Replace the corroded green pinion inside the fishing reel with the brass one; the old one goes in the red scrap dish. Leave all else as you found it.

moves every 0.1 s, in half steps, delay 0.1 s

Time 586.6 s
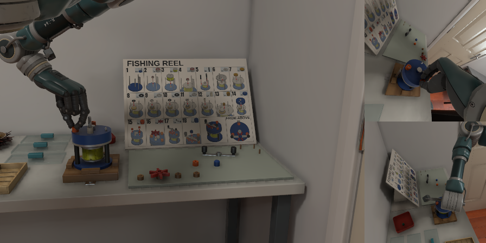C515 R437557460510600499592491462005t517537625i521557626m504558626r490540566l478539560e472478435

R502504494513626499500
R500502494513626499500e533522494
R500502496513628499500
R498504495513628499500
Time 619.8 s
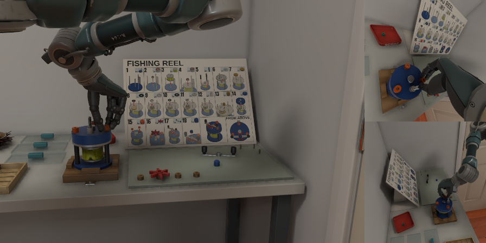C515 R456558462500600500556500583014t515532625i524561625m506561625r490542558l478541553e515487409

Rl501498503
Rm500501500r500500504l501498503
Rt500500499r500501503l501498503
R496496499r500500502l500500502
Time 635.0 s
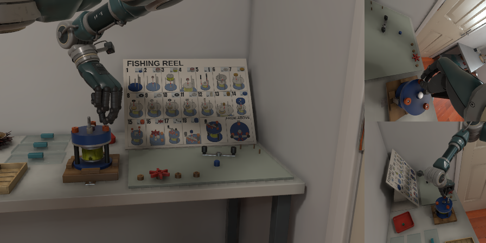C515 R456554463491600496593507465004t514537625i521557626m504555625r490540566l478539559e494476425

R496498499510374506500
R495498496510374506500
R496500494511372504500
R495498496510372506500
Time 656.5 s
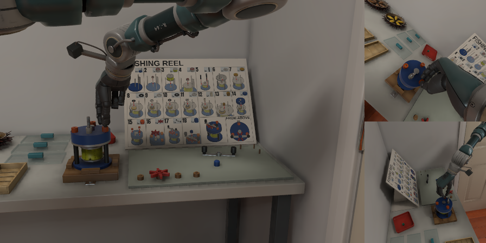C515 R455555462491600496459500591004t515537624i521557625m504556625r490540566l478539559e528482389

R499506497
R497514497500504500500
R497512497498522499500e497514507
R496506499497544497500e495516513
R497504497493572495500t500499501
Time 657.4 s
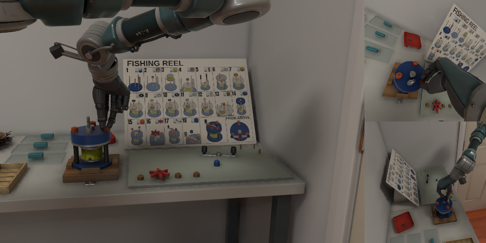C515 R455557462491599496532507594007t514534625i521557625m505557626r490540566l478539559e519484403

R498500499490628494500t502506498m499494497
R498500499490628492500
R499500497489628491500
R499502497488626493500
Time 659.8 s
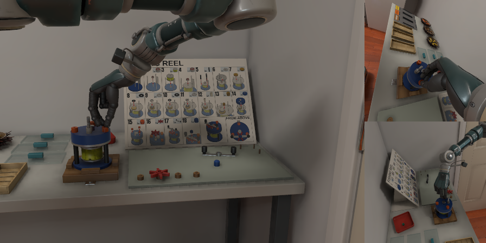C515 R455556462491600496407493535005t513537625i522557625m506555625r490540566l478539559e525487393

R501482496506422502500t501494499m498501501e471500544
R499484497510392502500t503506499m499500501e451500573
R496486499512376503500t503510499m500499500e434496588
R496486499510372502500t502509500
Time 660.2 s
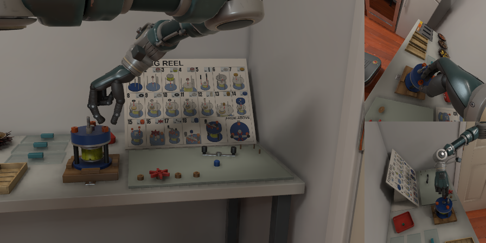C515 R456554462493600497402492479012t514530625i521557625m504556626r490540566l478539559e517487406

R498486499510370502500t501505500
R498488499509370499500e415486576
R499488497509370499500
R498486499507372499500
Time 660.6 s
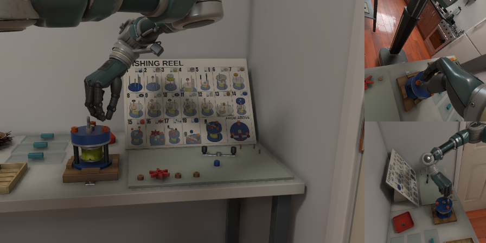C515 R455551462494600498456495411005t515536625i521557625m504556625r490540566l478539559e502484420

R498488499507372499500e439478540
R500488500508370497500e447460530
R498486499508370497500e458442518
R498486499506372496500e471442508
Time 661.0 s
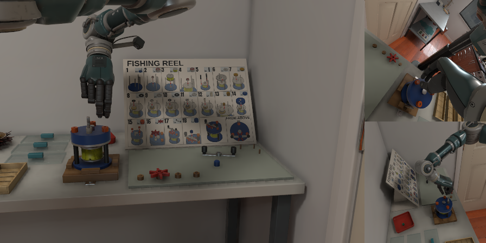C515 R455550462495600498542501409005t515536625i521557625m504556625r490540566l478539559e492477426

R498486499506372496500e491452496
R499490497503372497500e510464487
R497488497503372497500
R497490497501372498500
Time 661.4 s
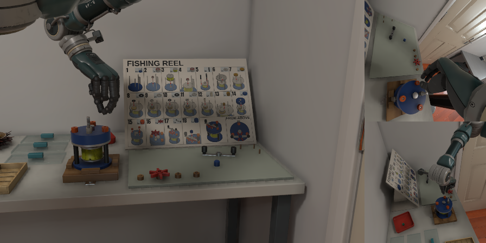C515 R455547463498600499597502477005t515536625i521557625m504556625r490540566l478539559e494468424

R495490496501372498500
R495490496501388496500
R495492496503432499500
hold
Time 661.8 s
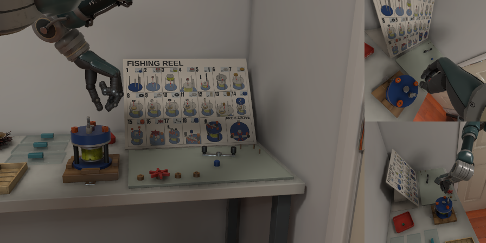C515 R455545462500600500583500556005t515536625i521557625m504556625r490540566l478539559e504467416

R498500499500498500500
R498500499
hold
hold
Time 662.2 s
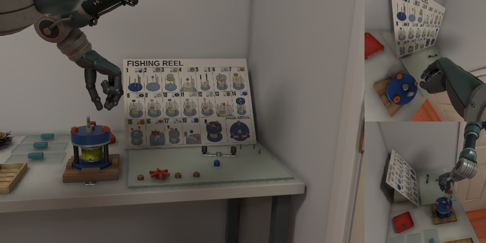C515 R455545463500600500581500559005t515536625i521557625m504556625r490540566l478539559e504467415

hold
hold
R499514497499500504500
R499528497496500509500
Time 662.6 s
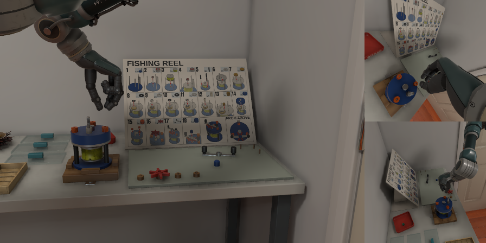C515 R455546462499600500581501559005t515536625i521557625m504556625r490540566l478539559e504467415

R499538497495500513500
R500536500495500513500
R499530497
R499522497
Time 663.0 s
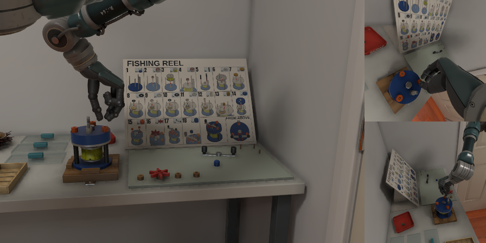C515 R455553462491600496581509559005t515536625i521557625m504556625r490540566l478539559e507471415

R497512497
hold
hold
hold
R497508497
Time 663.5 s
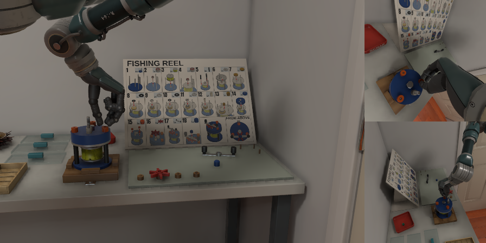C515 R455555462491600496580509559005t515536625i521557625m504556625r490540566l478539559e506472415

R497514497500502500500e504520501
R498512499498520499500e496528509
R499508497496546499500m500501502e478526523
R497508497493580497500m500503503e454518540
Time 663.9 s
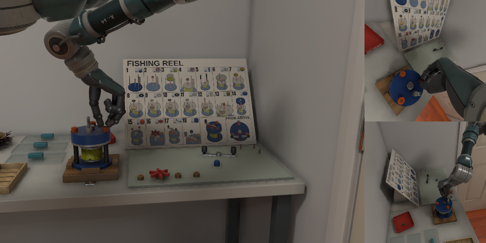C515 R455556463491600497588509546004t515536625i521557625m504554624r490540566l478539559e505476417

R497508497489608496500m500505505e441508545
R497508497489624496500m500506505e440512543
R496508494489628496500m499507505e455524531
R496510494489628496500m499508504e469534522
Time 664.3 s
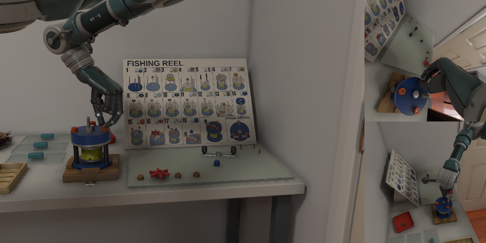C515 R455556463492600497595507469005t515536625i521557625m504556626r490540566l478539559e494477425

R497512492489626496500m498507503e481534514
R495512491491626496500e496532505
R495510491491628496500m498506502e510530497
R495510491491628496500
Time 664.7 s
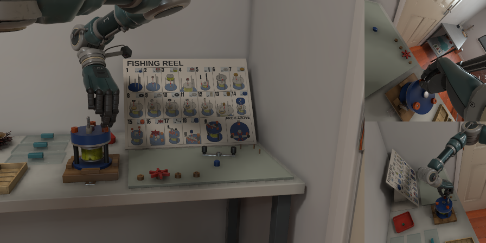C515 R456556462492600496536500407006t515536625i521557625m503557626r490540566l478539559e493483426

R496508494489628496500m500503501
R499502493490628498500m501496498
R499504493490620498500t501502499i500500501m501495498
R498502495493582497500t501504498
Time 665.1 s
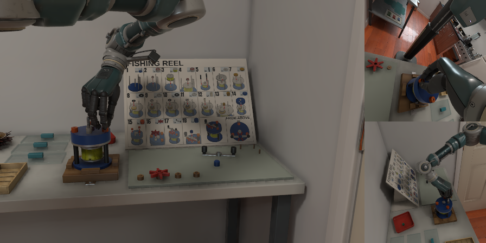C515 R455557462492600496453493412008t514534625i521557625m503558626r490540566l478539559e503486420

R495498496496538499500t502506498i501500501
R494488498500500500500t503509497m501498499
R494478498504472501500t503510498i500499499m501496499e484488513
R494476498506436502500e463484528
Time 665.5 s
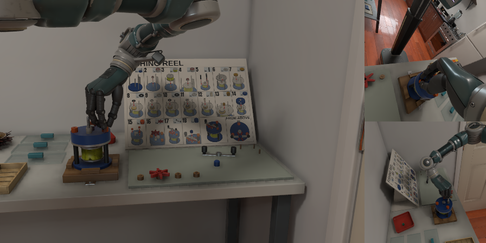C515 R455556462492600496442492419002t516539623i522557626m504556625r490540566l478539559e506487418

R499480497508408501500t499495502m500501500e448480537
R498484499509392499500m499502500
R498484499509388499500
R498484499509386499500
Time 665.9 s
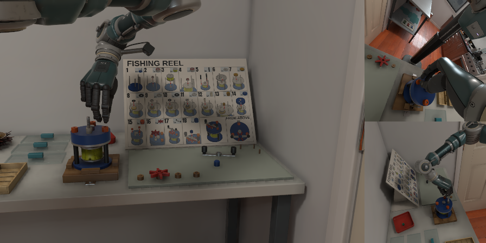C515 R455552462493600497512498401004t516537624i521556625m504556625r490540566l478539559e495482425

R499484497507386499500e474468511
R499486497507388499500e480462507
R496486499505388498500
R496486499505388498500
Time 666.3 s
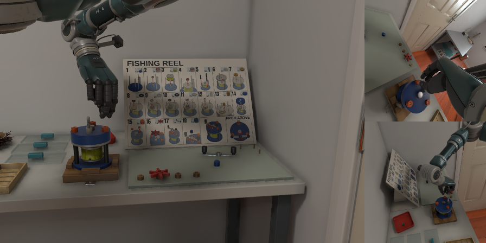C515 R455550462495600498579502439005t516537625i521556625m504556625r490540566l478539559e492475426

R496486499505388498500
R497486497505390498500
R497486497503390497500e538474470
R497486497503388497500e548478461
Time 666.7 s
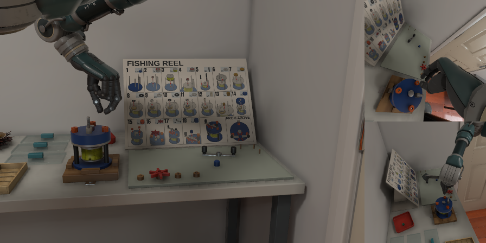C515 R455547462498600499599502513005t516537625i521556625m504556625r490540566l478539559e497470422

R495488496501396496500e555482455
R496492494501432496500e539496468
R497496497501472498500
hold
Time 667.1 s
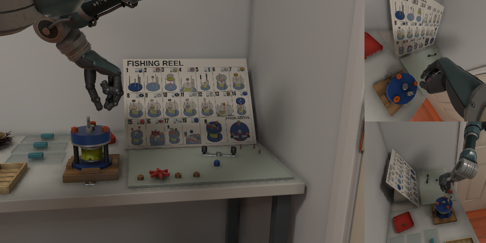C515 R455545462500600500581500559005t516537625i521556625m504556625r490540566l478539559e505468415

hold
hold
hold
R499498497
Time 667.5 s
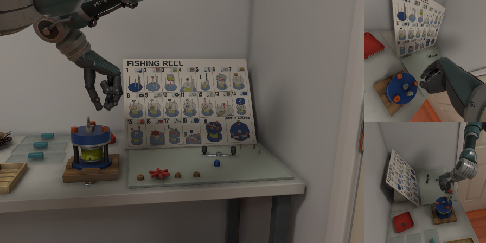C515 R455545462500600500581500559005t516537625i521556625m504556625r490540566l478539559e505468415

hold
hold
Rt500498500i500503501m500499500
Rt499488502i499515503m501493493
Rt499472503i497532503m502485476
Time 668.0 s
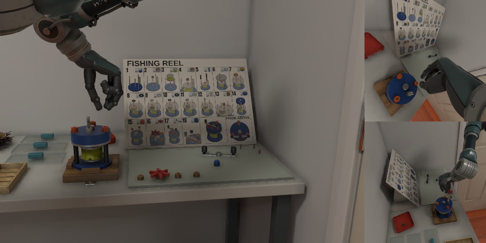C515 R455545462500600500581500559010t515533625i521562627m504553623r490540566l478539559e505468415

Rt500460499i496540498m502487460
Rt500465496i495532495m501496461
Rm501502478
Rm500502493
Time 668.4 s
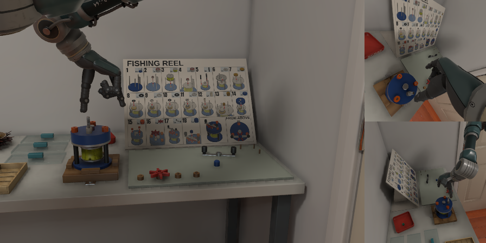C515 R455545462500600500581500559067t515491624i516604624m506542577r490540566l478539559e505468415

Rt500497499m500502497
Rm500501498
R509498493500496500500t501509501i500495501
R529498488500490500500t501515501i500489501
R554502479500480500500t500515501i500488501e570526440
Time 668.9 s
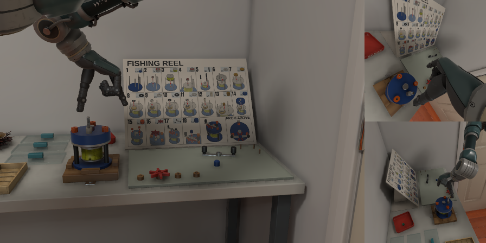C515 R456545462500600500580500561064t515494624i515602625m506543574r490540566l478539559e508469413

R572508471500470500500t500512500i500488500e594550411
R584518467499462502500t500513500i500487500e600568385
R587530466502458501500t500514500i500487500
R577546469502454501500i500487500
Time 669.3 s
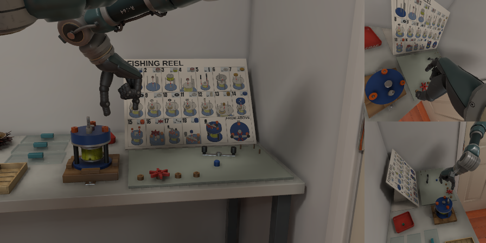C515 R471548457500600500565501576037t515512624i515584625m506543574r490540566l478539559e526480391

R567562473500454500500t500510499i500489500m500500499r500500499l501500499
R558576478500456500500t500498500i500499500m500501500r500500501l501500500
R551582480500460500500t500498500i500499500m500501500r500500501
R539582483502470501500t501515497i502482496m500500498r500500499l500501499
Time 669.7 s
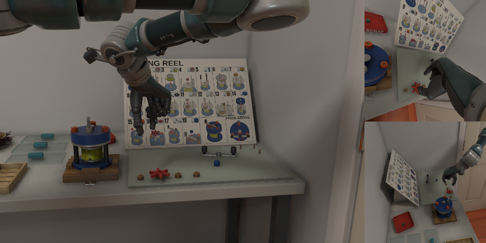C515 R486561452500600500538500593025t515519624i515575625m506544574r490540566l479539559e534489371

R524576488502484501500t500502500i500499500m500499500r500500499l500501500
R511556494r501500500l500500501
R501526496r500500501
hold
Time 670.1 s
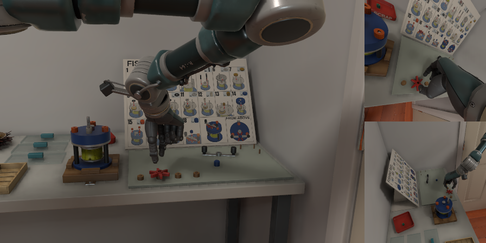C515 R490575450500600500528500596021t515522624i516572625m506543574r490540566l479539560e534490370

R497498497500500500500
Rt500499500
hold
hold
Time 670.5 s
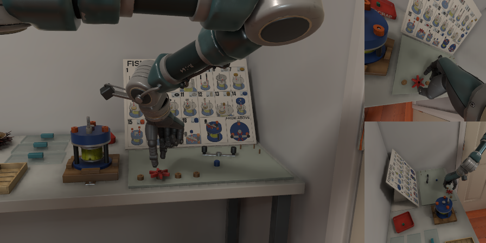C515 R490575450500600500528500596024t515520624i515574625m506543574r490540566l479539560e534490370

hold
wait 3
R499518497
R500538496500498500500
R498544495
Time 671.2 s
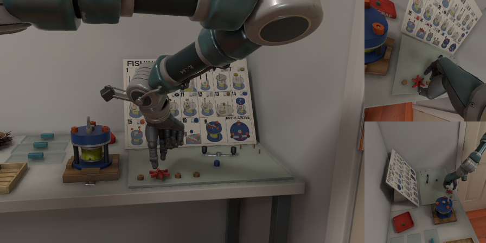C515 R490577450500600500528500596024t515520624i515574625m506543574r490540566l479539560e534490370

R499534497
R496518499
R499506497
hold
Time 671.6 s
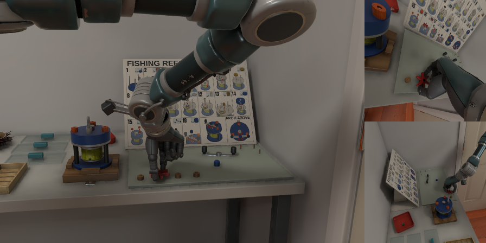C515 R490583450499600500527500596024t515520624i515574625m506543574r490540566l479539560e533490375

R499498497
Rt500503500i500498500
Rt500505500i500496500
Rt500505500
Rt500504500i500496500
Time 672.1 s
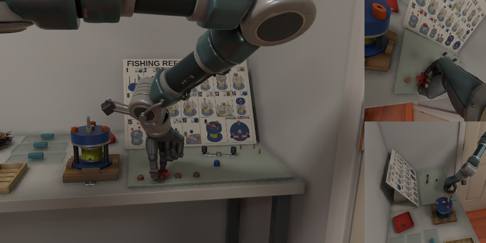C515 R490583449499600500527500596019t515523624i516571625m506543574r490540566l479539560e533490375

Rt500504500i500496500
Rt500504500i500496500
Rt500501500i500496500
Rt500503499i500496499r500500499l500500499
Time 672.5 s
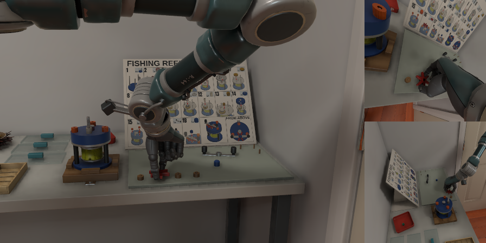C515 R490583449499600500527500596014t515526624i516567626m506543574r490540566l479539560e533490375

Rt501508498i501492498m500500498r500500497l500500498
Rt501513497i501489497m500500497l501500497
Rm500500497r500500497
Rt500512497i501489497m500500497r500500497l501501497
Rm500500497r500500497
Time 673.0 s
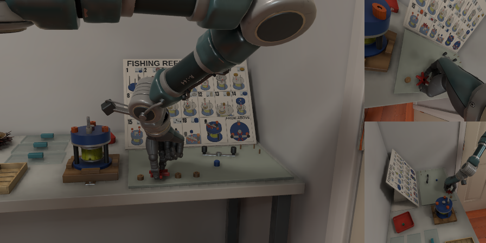C515 R490583449499600500527500596011t515529624i515566625m506543570r490540562l479539556e533490375

Rm500500497r500500497l500500498
Rm500500497r500500497l500500498
hold
Rm500500497r500501498l500501498
hold
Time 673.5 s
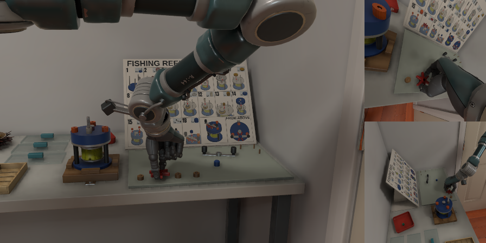C515 R490583449499600500527500596011t515529624i515566625m506543566r490540559l479540553e533490375

hold
R498486499m500501498r500501499l500501499
R496470499
R492448499500496500500
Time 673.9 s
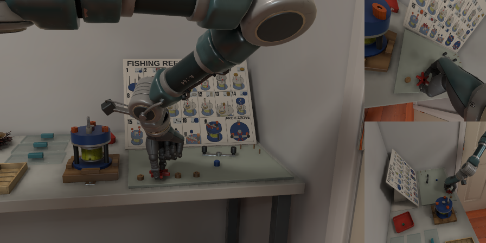C515 R490582450500600500527500596011t515529624i515566625m507544564r490541557l478541552e533490373

R484432498500492500500m500501499r499501499
R469416503501484498500
R457406506501476498500
R451400508500470500500
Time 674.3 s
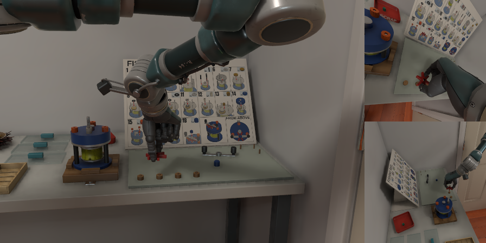C515 R486567450500600500519500598012t515529624i515566625m506545562r490542556l478542551e534490368

R448400507500466500500
R441406507500464500500
R433412510500464500500
R419430515500464500500
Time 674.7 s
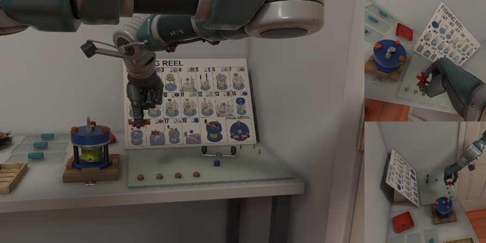C515 R476548452500600500496500600012t515529624i515566625m506545562r490542556l478542551e534489370

R405448516500466500500
R394472516500468500500
R394492516500470500500e472486581
R416518511499478502500
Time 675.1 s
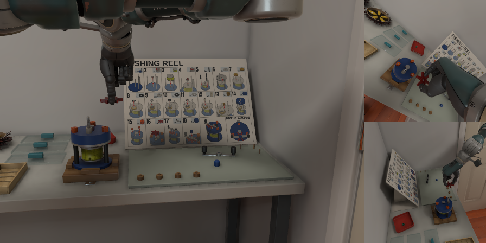C515 R456539456501600500472500596012t515529624i515566625m506545562r490542556l478542551e529484386

R441534507499488502500
R470526501
R488512497
R497500497502500501500
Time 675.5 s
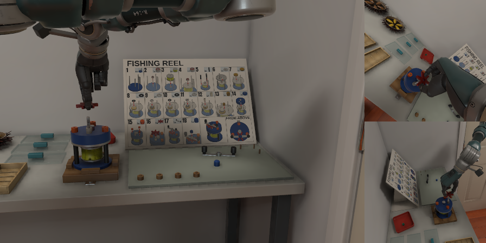C515 R446544458500600500465500594012t515529624i515566625m506545562r490542556l478542551e525484393

hold
hold
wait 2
R501514498
R503526497
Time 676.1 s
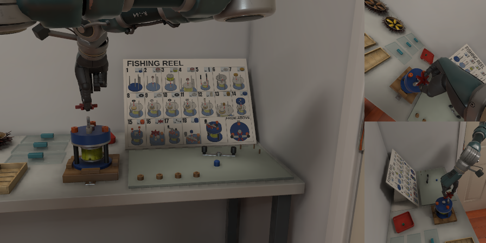C515 R446544458500600500465500593012t515529624i515566625m506545562r490542556l478542551e526485393

R503522497
hold
hold
hold
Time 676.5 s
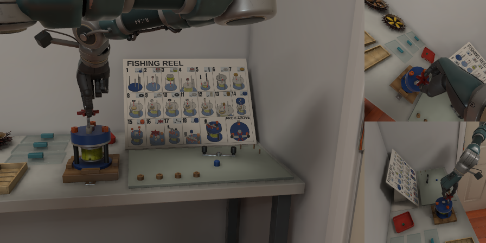C515 R447547458500600500465500594012t515529624i515566625m506545562r490542556l478542551e526485393

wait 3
R498504499
R498508499
hold
R497504497
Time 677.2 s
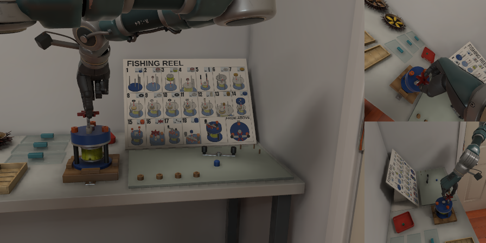C515 R447549458500600500465500593012t515529624i515566625m506545562r490542556l478542551e526486393

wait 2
R499500497
hold
R501500498
hold
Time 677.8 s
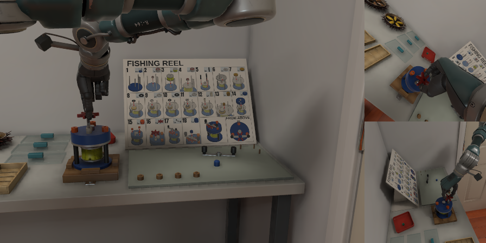C515 R447549458500600500465500593012t515529624i515566625m506545562r490542556l478542551e526486393

R498500499
hold
hold
R496502499
